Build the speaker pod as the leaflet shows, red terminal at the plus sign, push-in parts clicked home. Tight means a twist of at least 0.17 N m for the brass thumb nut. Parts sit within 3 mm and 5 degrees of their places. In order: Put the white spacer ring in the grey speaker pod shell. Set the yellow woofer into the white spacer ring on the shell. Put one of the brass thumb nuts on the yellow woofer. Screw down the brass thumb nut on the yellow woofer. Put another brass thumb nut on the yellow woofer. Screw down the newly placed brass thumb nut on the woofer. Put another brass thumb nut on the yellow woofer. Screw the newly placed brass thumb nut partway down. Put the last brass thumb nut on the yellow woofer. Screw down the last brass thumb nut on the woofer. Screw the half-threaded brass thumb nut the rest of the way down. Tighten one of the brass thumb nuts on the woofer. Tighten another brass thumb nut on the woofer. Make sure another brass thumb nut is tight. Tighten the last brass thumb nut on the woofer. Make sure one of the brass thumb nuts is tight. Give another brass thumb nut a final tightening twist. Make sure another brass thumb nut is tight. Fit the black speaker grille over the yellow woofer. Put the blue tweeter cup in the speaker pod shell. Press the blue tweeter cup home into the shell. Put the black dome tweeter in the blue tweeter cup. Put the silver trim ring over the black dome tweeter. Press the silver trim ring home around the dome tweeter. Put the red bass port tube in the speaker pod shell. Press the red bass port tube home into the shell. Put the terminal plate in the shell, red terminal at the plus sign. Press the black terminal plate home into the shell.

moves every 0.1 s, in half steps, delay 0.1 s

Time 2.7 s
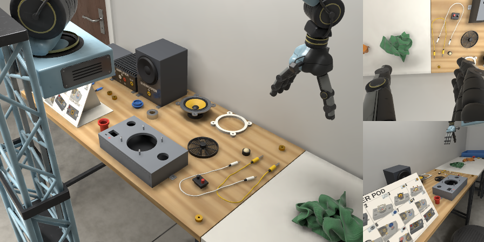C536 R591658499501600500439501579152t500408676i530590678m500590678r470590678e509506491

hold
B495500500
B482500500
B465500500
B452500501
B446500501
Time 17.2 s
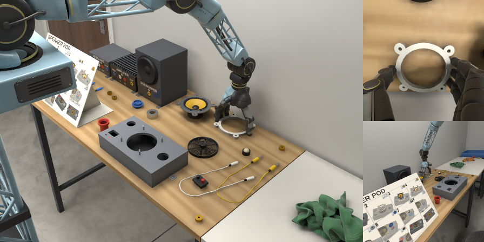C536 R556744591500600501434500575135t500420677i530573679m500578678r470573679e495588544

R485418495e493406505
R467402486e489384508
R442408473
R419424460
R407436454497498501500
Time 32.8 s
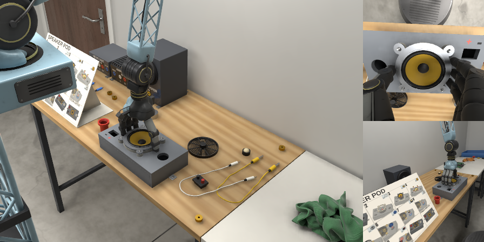C536 R462727543500600500432500573138t500418676i530574679m500579677r470573679e475543557

Ri500501500m500501500r500501500
Rt500500501i500501500m500501500r500501500
Rt500498500i500503500m500503500r500503500
Rt500494500i500509500m500506500r500509500
Rt500491500i500512500m500508501r500512500
Rt500492499i500512499m500508500r500512499
Rm500504500r500508499
hold
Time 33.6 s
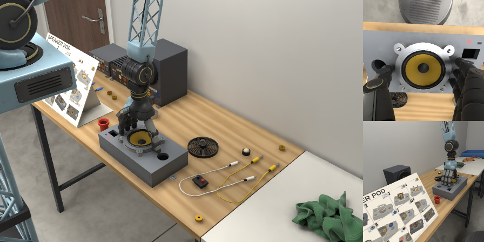C536 R462727543500600500432500573152t500409676i530588678m500590678r470588678e475543557

Rt500499500i500503499m500500501r500503499
Ri500511496r500511495
Ri500519491r500521490
Ri500523487r500525486
Rr500521487
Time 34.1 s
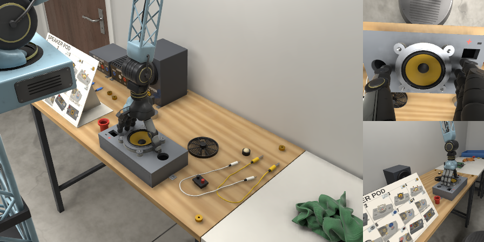C536 R462727543500600500432500573152t500407676i530603672m500591678r470605671e475543557

Ri500516489r500514489
Ri500511492r500509492
Ri500509493
hold
R500494500
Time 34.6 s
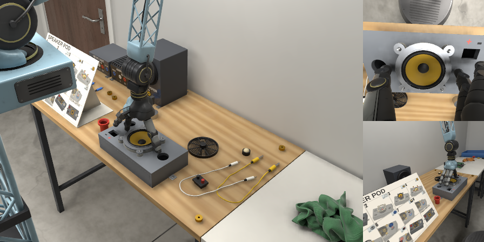C536 R462727543500600500432500573152t500408676i530623658m500590678r470624657e475543557

R500482500
R503466499t500503500m500497500
R510452498t500507500m500493500
R530448499t500509500m500491500
R557454502503500499500t500510499m500490499
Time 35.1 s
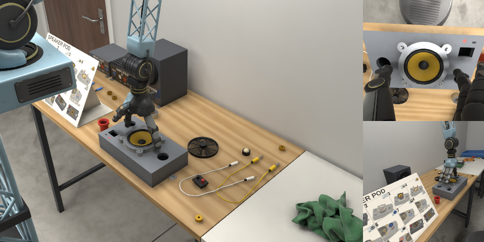C536 R463719543501600500432500573149t500413677i530624657m500585679r470624657e474534553

R581466504t500509499m500490499
R595478503503498499500t500508499m500490499
R600486505504498497500t500507500m500490500
R601492503t500507500m500490500
R602494506502500496500t500507500m500489500
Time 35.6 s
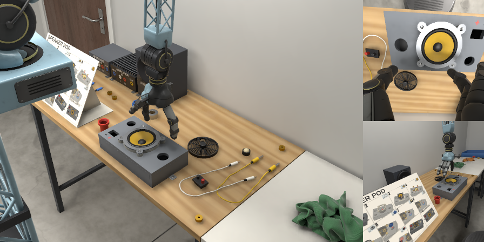C536 R484713544502600502431499573120t500425676i530624657m500569678r470624657e481527539

R603498504502500496500t500507500m500488500
R602502506504498497500t500508500m500488500
R600504505504498497500t500508500m500488500
R601506503504500496500t500509500m500489500
R600508505t500509500m500489500
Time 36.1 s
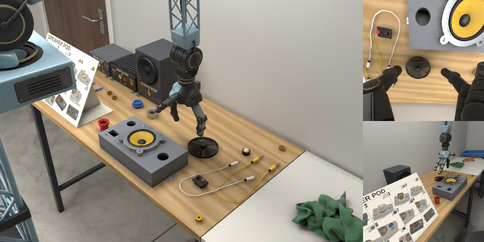C536 R510713546503600504430499572093t500435676i530624657m500551678r470624657e490530527

R600510505504498497500t500509500m500488500
R601510503504498497500t500509500m500488500
R602512502504500496500t500509500m500488500e530534466
R601512503t500509500m500489500e528538471
R598516506502498496500t500510500m500495500e529544470
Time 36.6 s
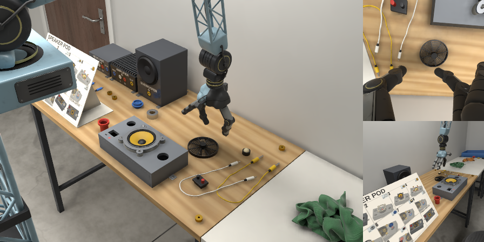C536 R535716547506600507430499571063t500448676i530624657m500534678r470624657e499539517

R600516505503498495500t500511500m500496500e530548466
R601518503504498496500t500512499e529550470
R599518503t500512499e528556471
R598522506504500497500t500501500m500499500e527562473
R598524506504500496500t500503499i500498502m500493498r500498502
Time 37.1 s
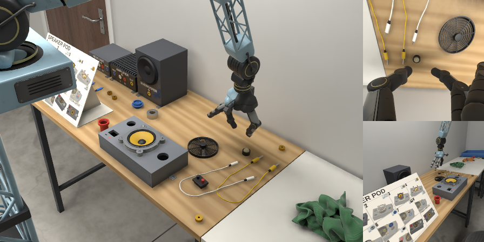C536 R560720548507599509429499570043t500463676i530624657m500529678r470624657e506553509

R599526503t500501500i500500499m500500501r500501500
R597528502503498495500t500505500m500501500
R594532504503498495500
R592538503t500504500i500503497m500502500
R588544503504500497500i500504496m500496499r500499501
